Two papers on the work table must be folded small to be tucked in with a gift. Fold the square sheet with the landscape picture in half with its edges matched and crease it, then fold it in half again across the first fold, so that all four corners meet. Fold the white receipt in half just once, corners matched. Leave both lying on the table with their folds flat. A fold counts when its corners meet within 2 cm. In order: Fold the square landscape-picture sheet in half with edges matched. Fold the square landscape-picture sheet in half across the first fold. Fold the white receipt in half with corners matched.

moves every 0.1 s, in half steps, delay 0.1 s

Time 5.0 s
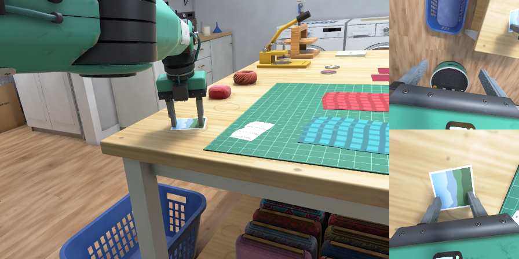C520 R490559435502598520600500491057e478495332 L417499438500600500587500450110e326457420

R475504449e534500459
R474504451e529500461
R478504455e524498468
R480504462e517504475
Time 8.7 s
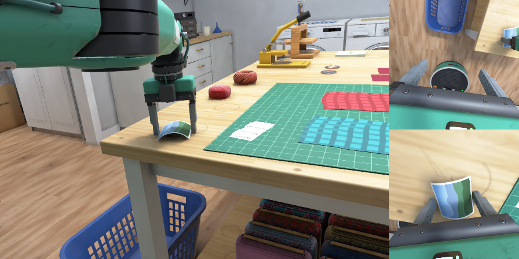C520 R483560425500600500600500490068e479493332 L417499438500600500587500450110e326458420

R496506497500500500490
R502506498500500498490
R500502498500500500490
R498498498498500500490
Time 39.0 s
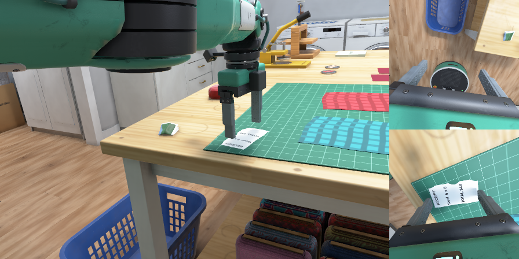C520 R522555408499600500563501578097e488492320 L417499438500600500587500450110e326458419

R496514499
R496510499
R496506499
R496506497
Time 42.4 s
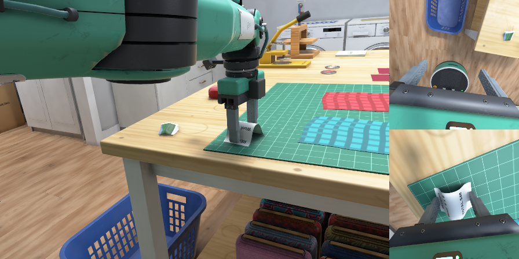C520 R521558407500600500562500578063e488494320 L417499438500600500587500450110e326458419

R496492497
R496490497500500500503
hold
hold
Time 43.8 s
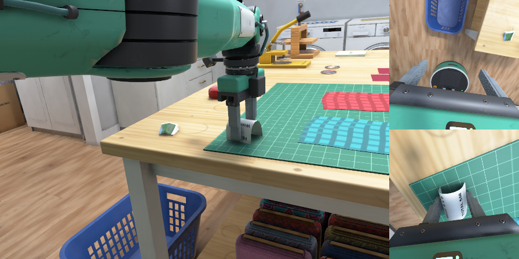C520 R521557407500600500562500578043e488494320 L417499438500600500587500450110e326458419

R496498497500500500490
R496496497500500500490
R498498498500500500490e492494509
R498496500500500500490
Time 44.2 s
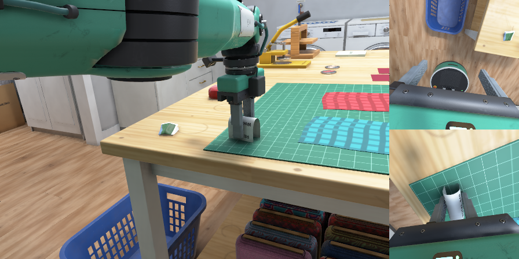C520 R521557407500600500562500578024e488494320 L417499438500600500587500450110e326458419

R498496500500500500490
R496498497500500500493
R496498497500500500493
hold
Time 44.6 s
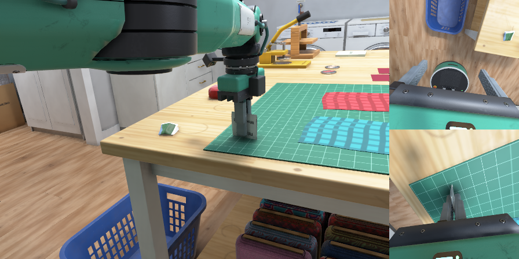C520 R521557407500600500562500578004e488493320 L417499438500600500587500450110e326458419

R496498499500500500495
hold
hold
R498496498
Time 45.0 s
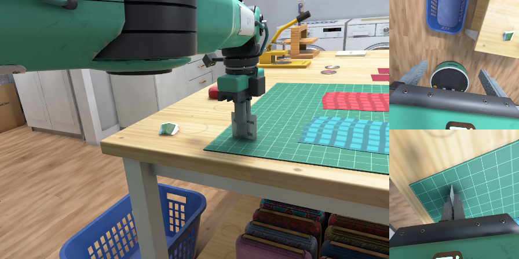C520 R521557407499600500562501578002e488493320 L417499438500600500587500450110e326458419

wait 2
R496496497
R496494497
hold
R498494498
hold
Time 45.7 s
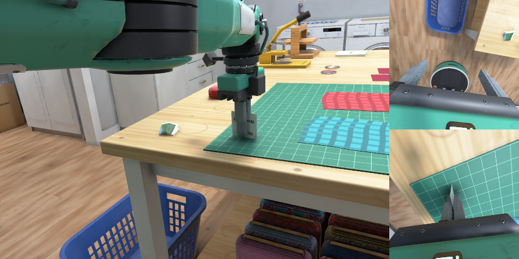C520 R521557407499600500562501578002e488492320 L417499438500600500587500450110e326458419

hold
hold
R496498499500500498540
R496498499500500498540
R496496497500500500540
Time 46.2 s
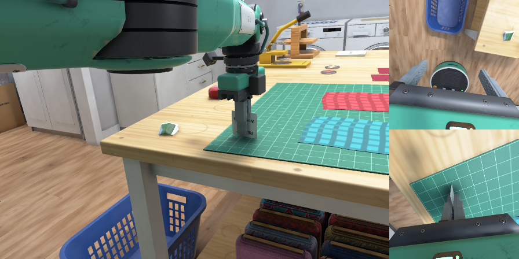C520 R521556407500600500562500578006e488492320 L417499438500600500587500450110e326458419

R496496497500500500527
hold
hold
R498480498
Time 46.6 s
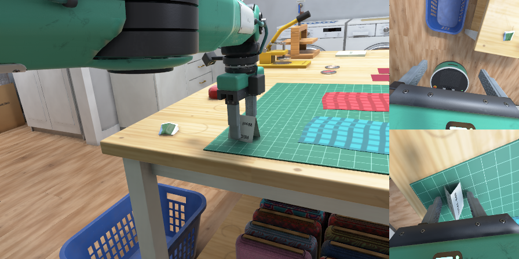C520 R521556407500600500562500578054e488492320 L417499438500600500587500450110e326458419

R498450498
R496444499
R496466499
hold
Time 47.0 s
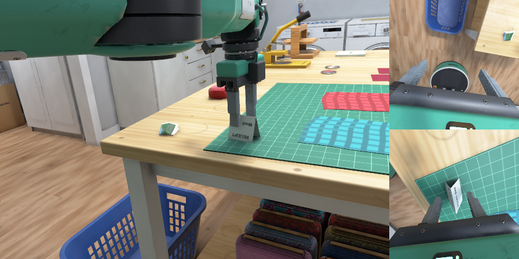C520 R521549407500600500562500578054e489489319 L417499438500600500587500450110e326458419

hold
hold
R496498497500500500460
R496498497500500500460
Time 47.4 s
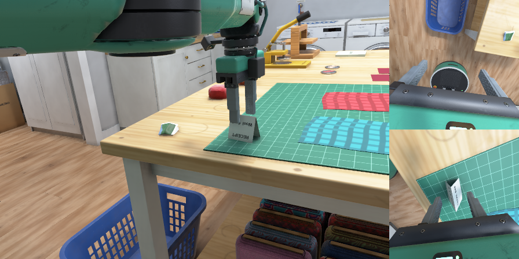C520 R521548408500600500562500578054e489489319 L417499438500600500587500450110e326458419

R498498498500500500460
R498496498500500500478
hold
hold
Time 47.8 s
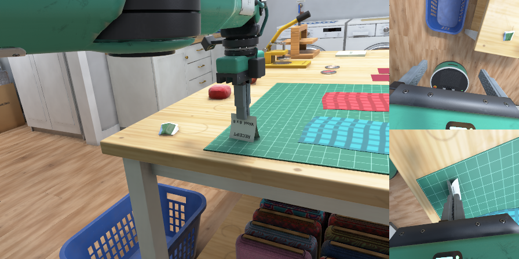C520 R521548407500600500562500578002e489489319 L417499438500600500587500450110e326458419

hold
hold
R500492502512500490500
R503488505524500482500
R505488505528500479500
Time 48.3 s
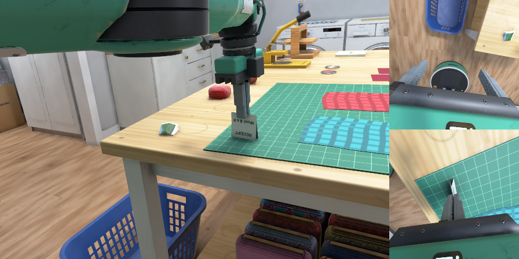C520 R522547408505600505562493578002e491489317 L417499438500600500587500450110e326458419

R506490509528500479500
R504492509528500479500e521500461
R504496509528500481500
R503496507528500479500
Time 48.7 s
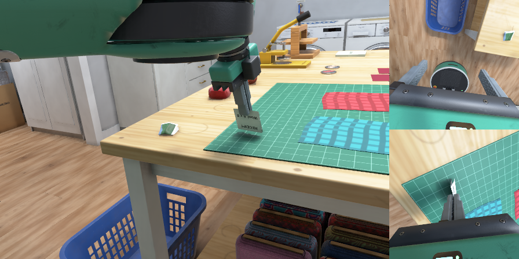C520 R523546410521594526559467574002e497488304 L417499438500600500587500450110e326458419

R502500502526500478500
R498502498526500478500
R495504495528500479500
R490508490528500479500
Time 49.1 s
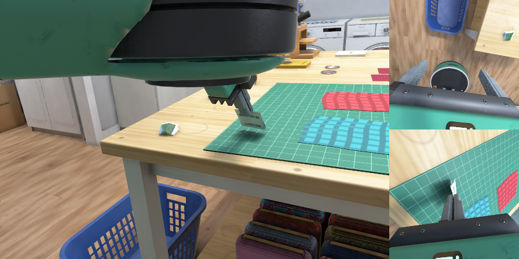C520 R524546410535583544552444565002e501490294 L417499438500600500587500450110e326458419

R484512485526498480500
R480520478516498489500
R478528476
R480532476
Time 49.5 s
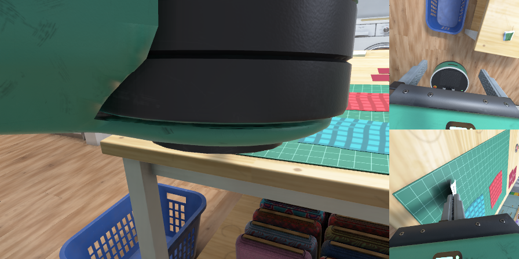C520 R520551407543571556544429555002e503495284 L417499438500600500587500450110e326458419

R482532478e500510490
R486518485e500504500
hold
hold
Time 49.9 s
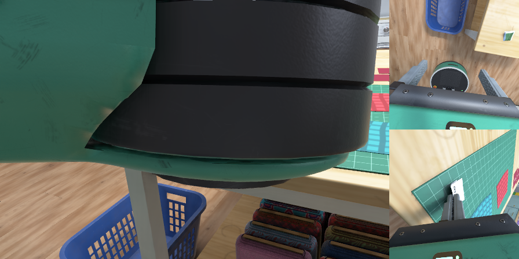C520 R518556403543571556544429555002e503497281 L417499438500600500587500450110e326458419

hold
R498498500500500498500
hold
R493496493500502502513
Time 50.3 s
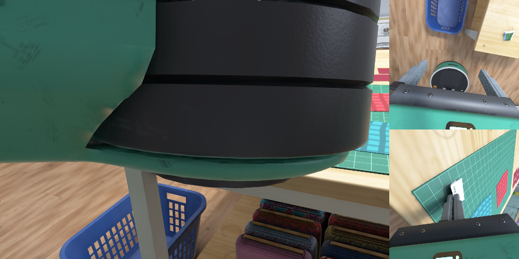C520 R518556403544571556544429555002e503497281 L417499438500600500587500450110e326458419

R487490483501506506500
R484484479501516516500
R483482481500532535500
R486480487500544545500
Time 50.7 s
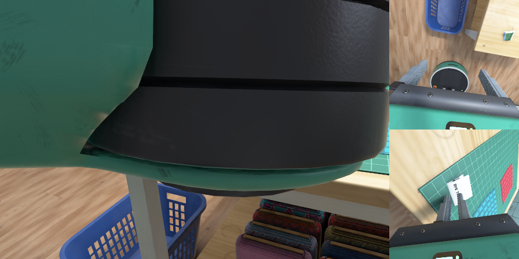C520 R515554400541575552556434550015e503496280 L417499438500600500587500450110e326458419

R490480490498548546500
R491480492496552544500
R495480495495554542500e493492537
R496482497493554539500e492488545
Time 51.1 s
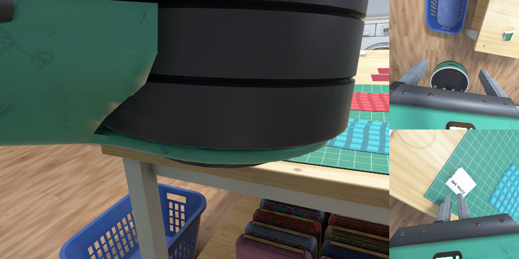C520 R514551398530588537589460523015e503495283 L417499438500600500587500450110e326458419

R500482500491554537500
R501484504488556534500
R505488507486558530500
R506492511485560528500
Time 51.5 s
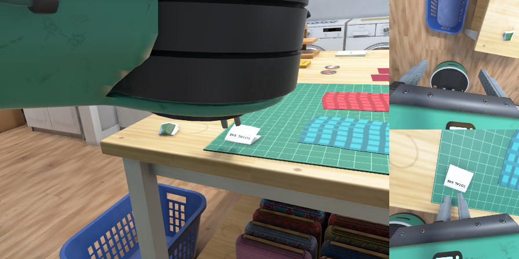C520 R514548398516597520598487484015e501494292 L417499438500600500587500450110e326458419

R508496514481560525500
R510498514482554521500
R508502514485544516500
R505502507490530510500
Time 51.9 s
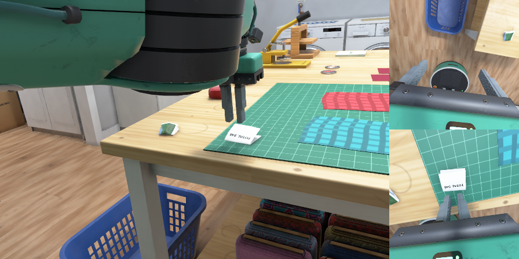C520 R517548401502600504584500445015e496493306 L417499438500600500587500450110e326458419

R500500502495512503500
hold
R498498498500500498500
hold
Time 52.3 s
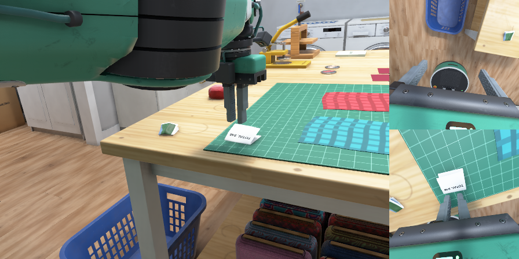C520 R517548402499600500578501438015e493494312 L417499438500600500587500450110e326458419

hold
R498496500
R498500500500500500521
R500516502500498500500
R502534502500494500500
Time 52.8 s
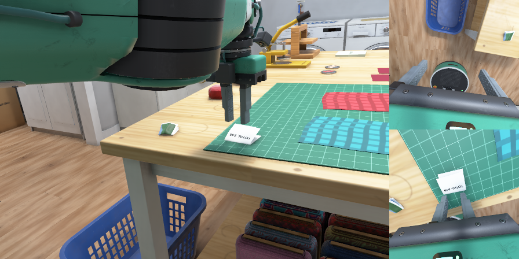C520 R517549403500600500578500438035e493494312 L417499438500600500587500450110e326458419

R499538504
R500532502500496498500e490512512
R498526500e492506511
R498522498
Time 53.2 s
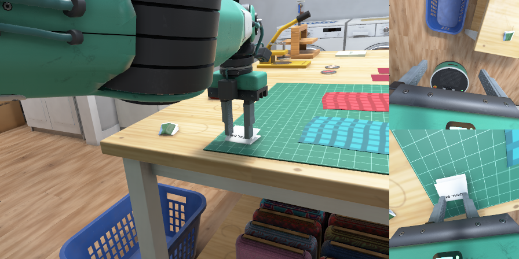C520 R518557403500600500581500441036e492497313 L417499438500600500587500450110e326458419

R496518497
R498512500
hold
hold
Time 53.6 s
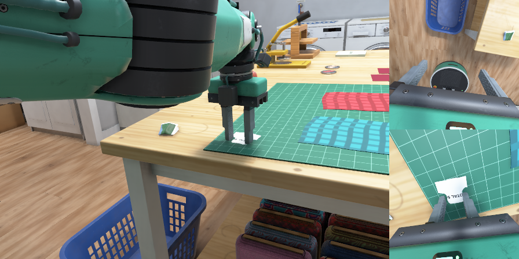C520 R518559403500600501581500441036e491498314 L417498438500600500587500450110e326458419

hold
hold
R498512498498500500493
hold
R498512498
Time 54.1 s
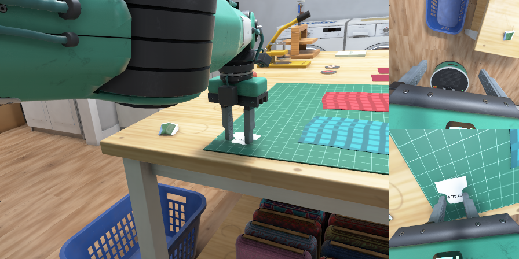C520 R518559404500600500581500441030e491498314 L417499438500600500587500450110e326458419

hold
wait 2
R498498498500500500504
R498484498
R498466498
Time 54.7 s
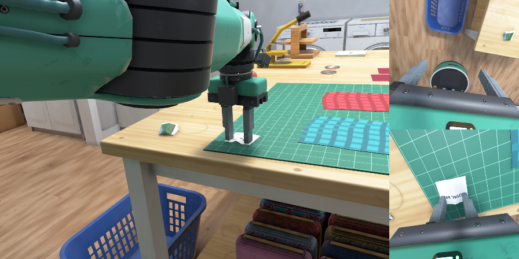C520 R518559404500600500581500441033e491498314 L417499438500600500587500450110e326458419

R498452498
R498452500
R500460502
R500476502
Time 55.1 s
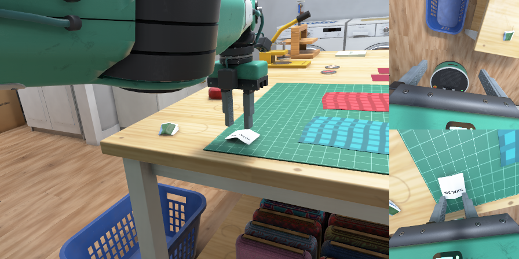C520 R518550404500600500581500441033e492494313 L417498438500600500587500450110e326458419

hold
hold
hold
R496470497500500500540
R493440495500500500540
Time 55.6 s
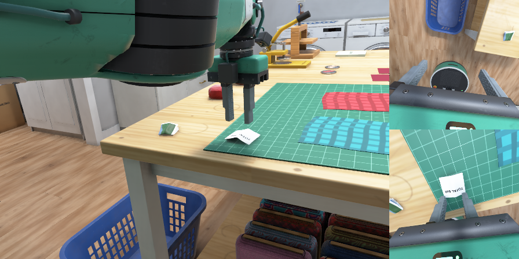C520 R519549404500600500581500441033e492493314 L417499438500600500587500450110e326458419

R484412485500500500540e510458492
R476402473500500500540
R467402459500502500530
R460410452
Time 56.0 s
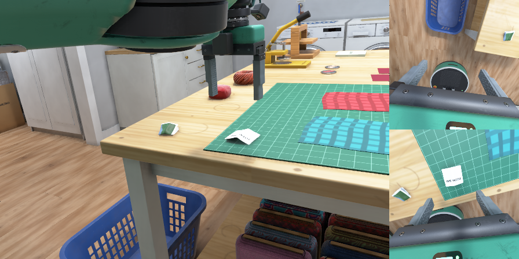C520 R516532401500600500581500441101e495486310 L417499438500600500587500450110e326458419

R460428452
R465452459
R478474476
hold
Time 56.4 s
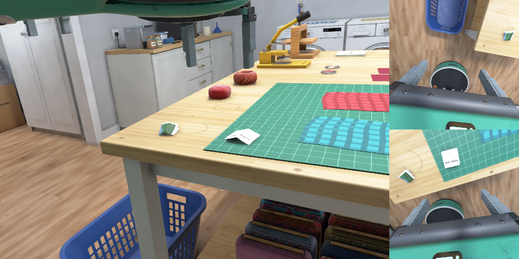C520 R508517391500600501580500440110e499481300 L417499438500600500587500450110e326458419

hold
hold
hold
hold
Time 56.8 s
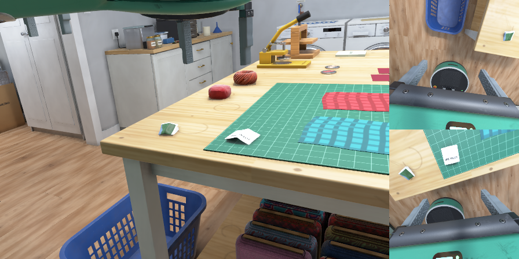C520 R507516390500600500580500440110e499481299 L417499438500600500587500450110e326458419

hold
hold
hold
hold
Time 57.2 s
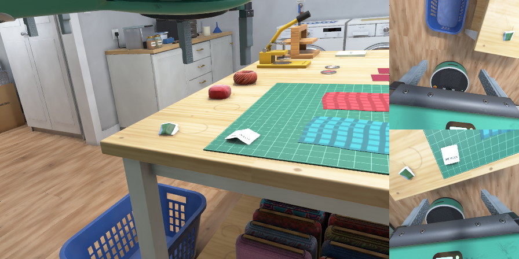C520 R507516390500600500580500440110e499481299 L417499438500600500587500450110e326458419

hold
hold
hold
hold
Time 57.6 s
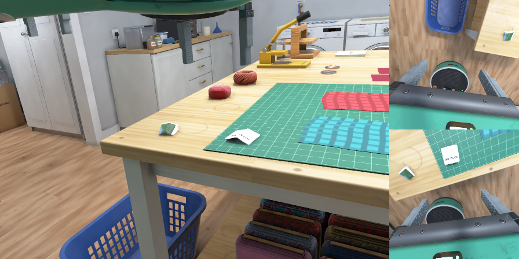C520 R507516390500600500580500440110e499481299 L417499438500600500587500450110e326458419

done
